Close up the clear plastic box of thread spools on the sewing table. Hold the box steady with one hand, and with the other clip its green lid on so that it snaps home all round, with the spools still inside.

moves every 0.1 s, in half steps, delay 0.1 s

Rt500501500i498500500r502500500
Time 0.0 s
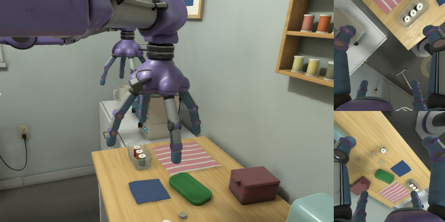C518 R496556387500600500461500592195t500390679i609500679m500609679r391500679 L459557524500600500539500408195t500610679i610500679m500390679r390500679

Rt500499499i492500502r508500502
Ri484500505r516500505
Rt500500499i484500504r516500504
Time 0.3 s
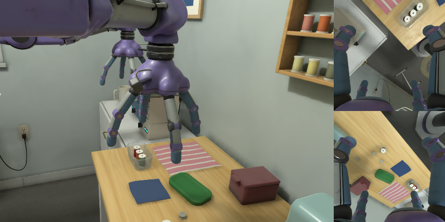C518 R496556387500600500461500592195t500391679i607500679m500609679r393500679 L459557524500600500539500408195t500610679i610500679m500390679r390500679

Ri484500504r516500504
Rt500502500i484500503r516500503
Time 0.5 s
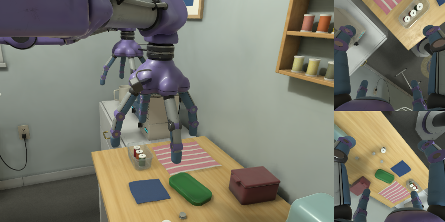C518 R496556387500600500461500592195t500390678i599500682m500609679r401500682 L459557524500600500539500408195t500610679i610500679m500390679r390500679

Rt500504500i484500502r516500502
Rt500505501i484500502r516500502
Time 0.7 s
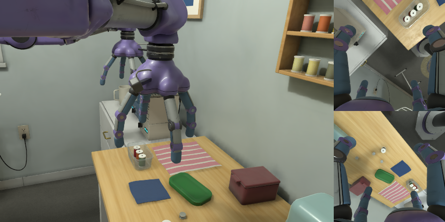C518 R496556387500600500461500592195t500391678i588500685m500609679r412500685 L459557524500600500539500408195t500610679i610500679m500390679r390500679

Rt500506501i484500501r516500501
Rt500507501i484500500r516500500
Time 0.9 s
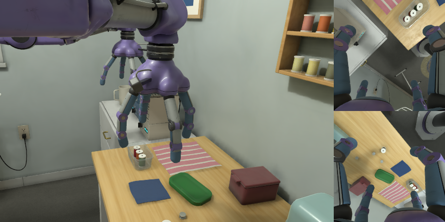C518 R496556387500600500461500592195t500395678i578500686m500609679r422500686 L459557524500600500539500408195t500610679i610500679m500390679r390500679

Rt500508501i484500500r516500500
Rt500509500i484500499r516500499
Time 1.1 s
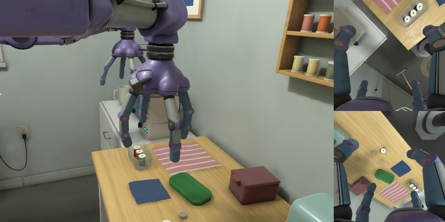C518 R496556387500600500461500592191t500398679i568500686m500609679r432500686 L459557524500600500539500408195t500610679i610500679m500390679r390500679

Rt500509500i484500498r516500498
Ri484500498r516500498
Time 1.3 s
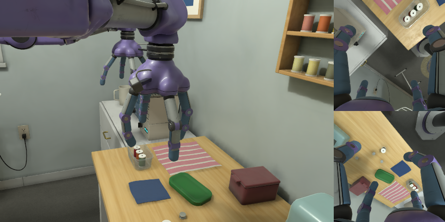C518 R496556387500600500461500592186t500404679i559500686m500609679r441500686 L459557524500600500539500408195t500610679i610500679m500390679r390500679

Ri484500497r516500497 Lt500501498i505500498m500501499r502500499
Ri485500496r515500496 Lt500484505r516500505
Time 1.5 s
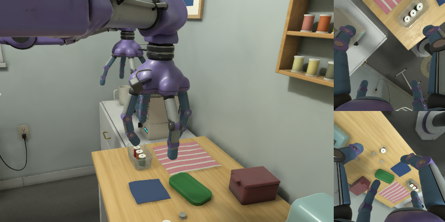C518 R496556387500600500461500592181t500409679i549500685m500609679r451500685 L459557524500600500539500408195t500610679i610500679m500390679r390500679

Ri485500496r515500496 Lt500476507i504500498m500501499
Ri485500495r515500495 Lt500476507m500504500r516500504
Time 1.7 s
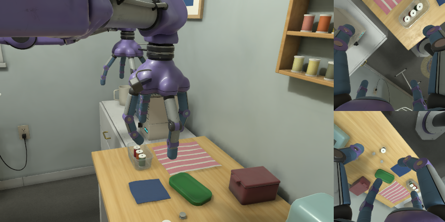C518 R496556387500600500461500592180t500410679i540500683m500609679r460500683 L459557524500600500539500408195t500607679i613500678m500391678r394500679

Ri486500494r514500494 Lt500475504m500505500r516500503
Ri486500494r514500494 Lt500475503m500505501r516500503
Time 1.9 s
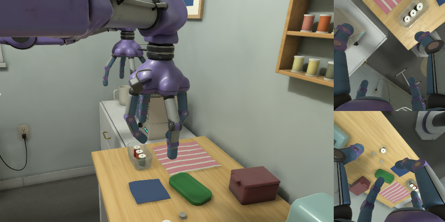C518 R496556387500600500461500592180t500410679i531500680m500609679r469500680 L459557524500600500539500408176t500588685i614500677m500393678r405500683

Ri486500493r514500493 Lt500475502m500506501r516500502
Ri487500493r513500493 Lt500475499m500506500r516500501
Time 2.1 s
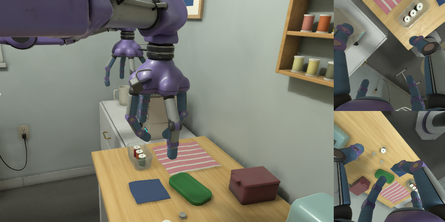C518 R496556387500600500461500592180t500410679i522500676m500609679r478500676 L459557524500600500539500408157t500573687i614500677m500396678r415500685

Ri487500492r513500492 Lt500476497m500505500r516500500
Ri487500492r513500492 Lt500479498r516500500
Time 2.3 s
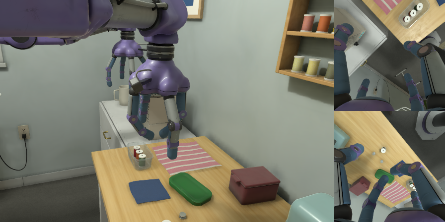C518 R496556387500600500461500592180t500410679i514500672m500609679r486500672 L459557524500600500539500408138t500558688i614500677m500400679r424500686

Ri488500491r512500491 Lt500484498r516500499
Ri488500491r512500491 Lt500486498r516500498
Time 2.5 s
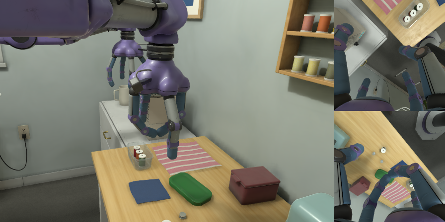C518 R496556387500600500461500592180t500410679i508500668m500609679r492500668 L459557524500600500539500408121t500543686i614500677m500402679r434500686

Ri488500491r512500491 Lt500484497r516500498
Ri488500491r512500491 Lt500484496r515500497
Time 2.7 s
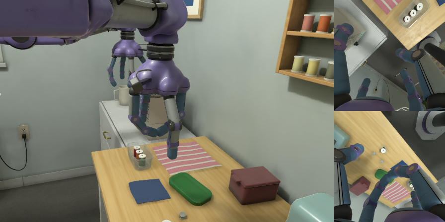C518 R496556387500600500461500592180t500410679i507500667m500609679r493500667 L459557524500600500539500408112t500534685i614500677m500402679r444500685

R511516512508498498500 L499504519502498495500t500484495r515500496
R527542531519496497500 L496510545505496488500t500489496r515500496
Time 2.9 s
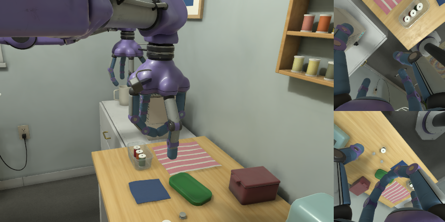C518 R496556387500600500461500592180t500410679i507500667m500609679r493500667 L459557524500600500539500408101t500523683i614500677m500402679r453500683

R537566549529498496500 L493520569508494485500r515500495
R534578561537500497500i488500491r512500491 L492524581511494483500r514500494
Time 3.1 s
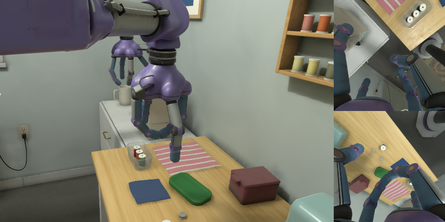C518 R499560390501600506459495591180t500410679i507500667m500609679r493500667 L459557529504600502540500409093t500515679i614500677m500402679r462500681

R534578561537500497500 L490526584514494479500t500499500r514500494
R538570555535498493500 L486528586517492477500r514500493
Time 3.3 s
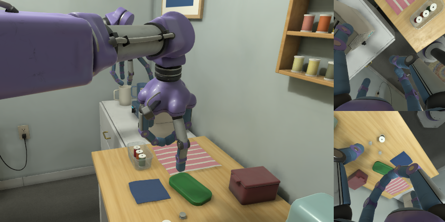C518 R502568397501598519459484590180t500410679i507500667m500609679r493500667 L458560537510599505542501409091t500513679i614500677m500402679r471500678

R540562547533496490500 L484530581520492478500r513500493
R538554539530494489500 L482532577523492479500r513500492
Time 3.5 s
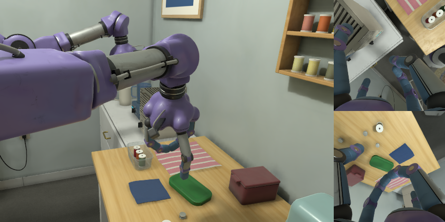C518 R506575403503595531458473587180t500410679i507500667m500609679r493500667 L457563546518598511545502411090t500512679i614500677m500402679r479500674

R540548533529494487500 L480532574525492478500r512500492
R538546530528494485500 L480534569526492475500r512500491
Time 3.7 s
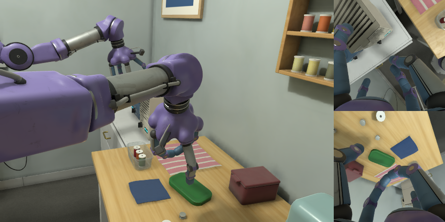C518 R510581407505591541455466583180t500410679i507500667m500609679r493500667 L455566555524595519548506412090t500512679i614500677m500402679r487500669

R533544524527494483500 L477534564527492474500r512500491
R529538516527496482500 L473536561527492474500r511501491
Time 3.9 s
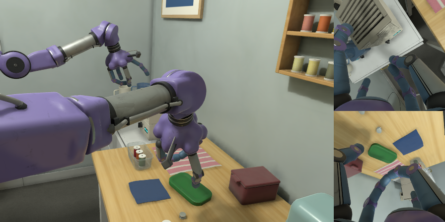C518 R514586410508586550452460578180t500410679i507500667m500609679r493500667 L453569563532591528551509414091t500513679i614500677m500402679r493499665

R526534511528498481500 L474536559528492476500r511500490
R523528509528498481500 L472534555530492475500r510500490
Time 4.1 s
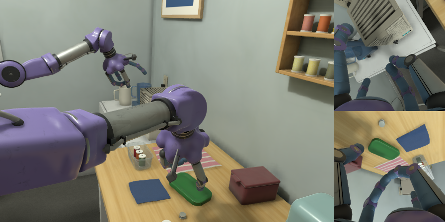C518 R517590412512581558448456573180t500410679i507500667m500609679r493500667 L451572569539584538554512417090t500512679i614500677m500402679r500500659

R518526504527498479500 L473534552529492474500r510500489
R514522502526500480500 L475536547529492474500r509500489
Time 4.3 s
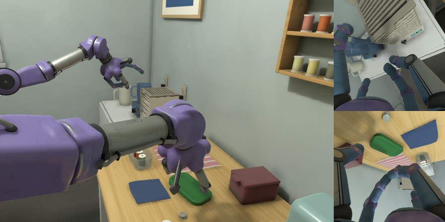C518 R519592414516573566444452567180t500410679i507500667m500609679r493500667 L448576576544576547558516420090t500512679i615500677m500402679r506500653

R509518500523502479500 L478534543529492474500r509500489
R505514497523504479500 L479534538531492473500r508500488
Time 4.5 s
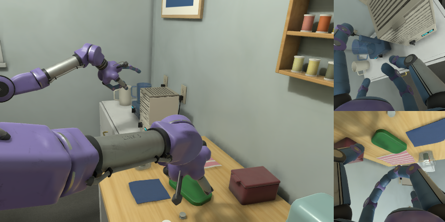C518 R521595414521566572440450563180t500410679i507500667m500609679r493500667 L446579581549567556562518424090t500512679i615500677m500402679r512500647

R501510497520506478500 L480536535531492473500r507500488
R499508498517506480500 L484534529532492474500r507500488
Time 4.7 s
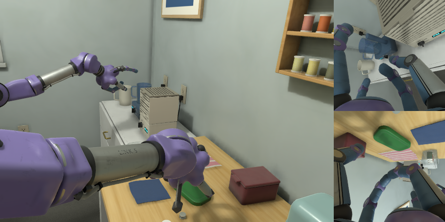C518 R522596414527558577437450559180t500410679i507500667m500609679r493500667 L444582586553555564566520427090t500512679i615500677m500402679r517500640

R496504500513508482500 L489532522528494476500r506500488
R493502499510508484500 L493530513526496477500r506500488
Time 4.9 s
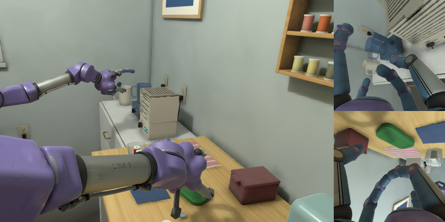C518 R522596414532551580434451558180t500410679i507500667m500609679r493500667 L442585590556543571570521432090t500512679i615500677m500402679r521500632

R491500500506508486500 L494528505524500481500r504500490
R493498504505508488500 L498528496518502484500r502500492
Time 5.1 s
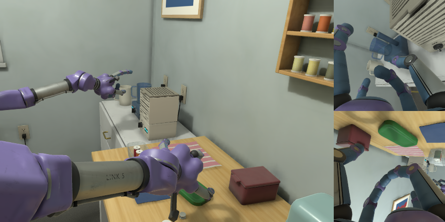C518 R521596414538546581433453558180t500410679i507500667m500609679r493500667 L441587591558532575573522435090t500512679i615500677m500402679r525500625

R493500504502510490500 L499522494517502484500r500500494
R492504502499508494500 L501524488514504488500r499500495
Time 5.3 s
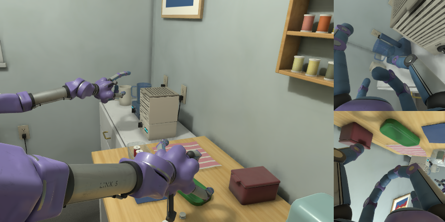C518 R521596414542543580433455559180t500410679i507500667m500609679r493500667 L441590591560523577574522436090t500512679i615500677m500402679r527500620

R489508501495508496500 L502522483511510490500r499500495
R489506501494508497500 L503520480509512491500
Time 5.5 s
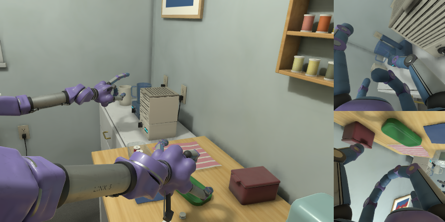C518 R520597414546542578434458562180t500410679i507500667m500609679r493500667 L441592590562516577574522436090t500512679i615500677m500402679r526500616

R490502503494508497500 L504524478507514492500
R494502505494508497500 L502530474505520493500
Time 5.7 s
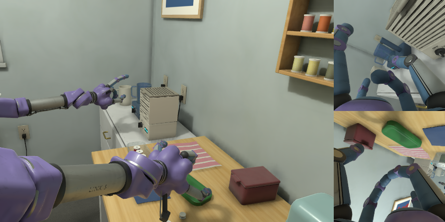C518 R519597414549543576435460564180t500410679i507500667m500609679r493500667 L441594588566511575572522434090t500512679i615500677m500402679r526500614

R493506504490510498500 L500536473503528494500
R491510505486508503500 L501536468502532495500
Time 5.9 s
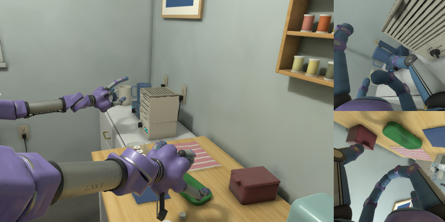C518 R519597414552544574436462567180t500410679i507500667m500609679r493500667 L442597585571508570567522429090t500512679i615500677m500402679r526500613

R493510508484506504500 L507528462501534497500
R496512509482506505500 L513522452500534500500
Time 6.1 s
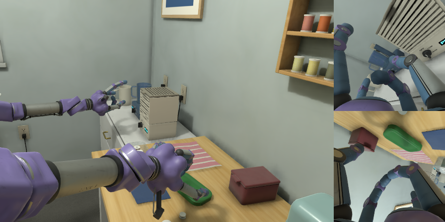C518 R518599415554547570439465571180t500410679i507500667m500609679r493500667 L442600581578506562560521423090t500512679i615500677m500402679r526500613

R498514513481506507500 L517522442496536502500
R501518515481504510500 L521520433495538503500
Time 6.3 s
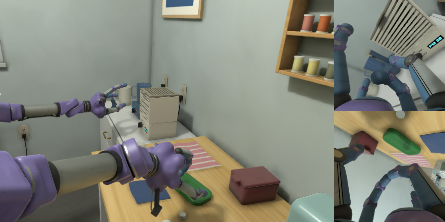C518 R517600415555552565441469574180t500410679i507500667m500609679r493500667 L444603576585506552550521416090t500512679i615500677m500402679r526500613

R505520518480500513500 L521516428494538505500
R510522519478498514500 L519512425495538507500
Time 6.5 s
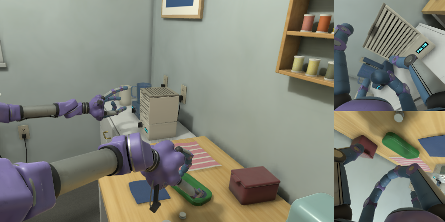C518 R517602417554559561443472577180t500410679i507500667m500609679r493500667 L446605569591508540538520410090t500512679i615500677m500402679r526500613

R514522522477496517500 L518508423495540507500
R517522525478496518500 L517506421495540507500
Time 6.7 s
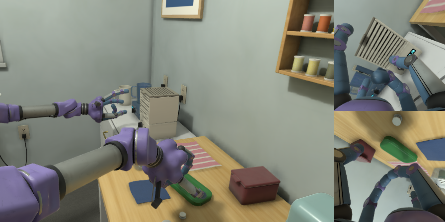C518 R518605418550566556444476579180t500410679i507500667m500609679r493500667 L448607560595511528526519405090t500512679i615500677m500402679r526500613

R519522524478496518500 L516504422493540508500
R519524524476494519500 L514500418493540508500
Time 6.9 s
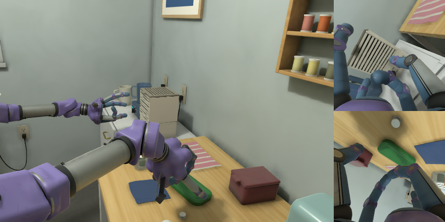C518 R520607421545573552444478580180t500410679i507500667m500609679r493500667 L450608551598514514512518402090t500512679i615500677m500402679r526500613

R520524526476494519500 L513498417493540508500
R520522526476494519500 L509500414493540508500
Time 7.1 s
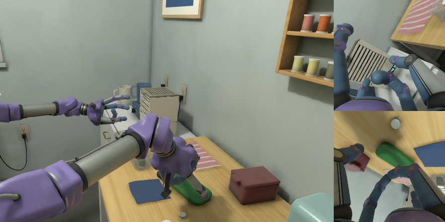C518 R522610423538580546443481580180t500410679i507500667m500609679r493500667 L452609542598518500498515401090t500512679i615500677m500402679r526500613

R520522526476494519500 L507502413493538508500
R520520526476494519500 L501508411492538506500
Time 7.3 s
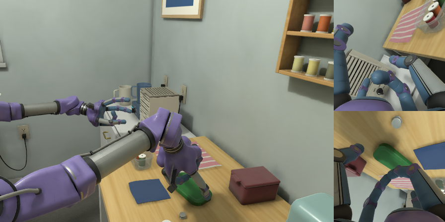C518 R523612426531586541442483580180t500410679i507500667m500609679r493500667 L452609533597521487484513402090t500512679i615500677m500402679r526500613

R520518526476494519500 L499514412492538506500
R517518525476494519500 L498520415491538509500
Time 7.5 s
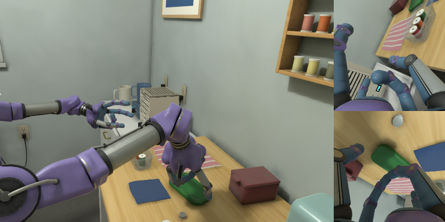C518 R525615429524591534441485580180t500410679i507500667m500609679r493500667 L452611523594523474471510405090t500512679i615500677m500402679r526500613

R516516526476494519500 L500526419491536509500
R513514525476494519500 L506530425493534508500
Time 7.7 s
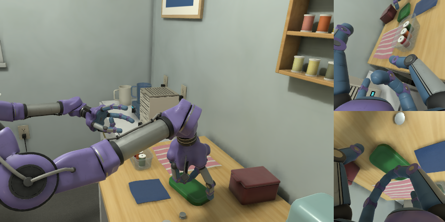C518 R527617431516595527440487579180t500410679i507500667m500609679r493500667 L452613513589526461459506409090t500512679i615500677m500402679r526500613

R512512523475494517500 L518530434495530507500
R508512520477494517500 L527526448496524509500
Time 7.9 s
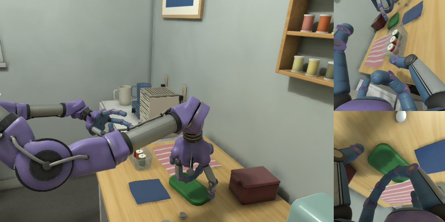C518 R528618434508598520439489579180t500410679i507500667m500609679r493500667 L452617505582527450448502415090t500512679i615500677m500402679r526500613

R506508520481494515500 L531518464498520510500
R503504514486496512500 L524512481499514507500
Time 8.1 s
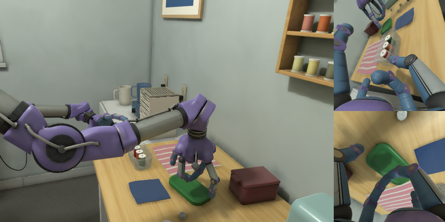C518 R529620435503599513438492578180t500410679i507500667m500609679r493500667 L453619500578528444442499419090t500512679i615500677m500402679r526500613

R501502506492498506500 L514504493
hold
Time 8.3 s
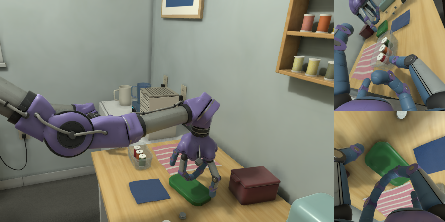C518 R529620437497600506437493577180t500410679i507500667m500609679r493500667 L457622496573530438436497423090t500512679i615500677m500402679r526500613

hold
hold
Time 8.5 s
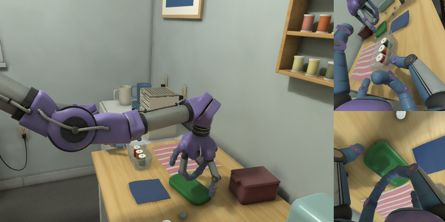C518 R529620437495600505436493577180t500410679i507500667m500609679r493500667 L457622496572531438436496423090t500512679i615500677m500402679r526500613

R500516500 L508506489
R499532503500502500500 L517512480
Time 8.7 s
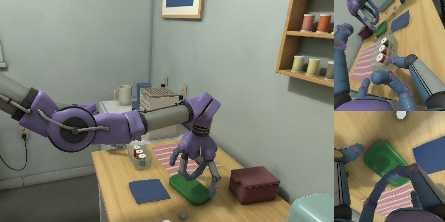C518 R529621437496600505436493577180t500410679i507500667m500609679r493500667 L457622496572531438436496423090t500512679i615500677m500402679r526500613

R496538505 L524518472
R495532507502502499500 L525520471
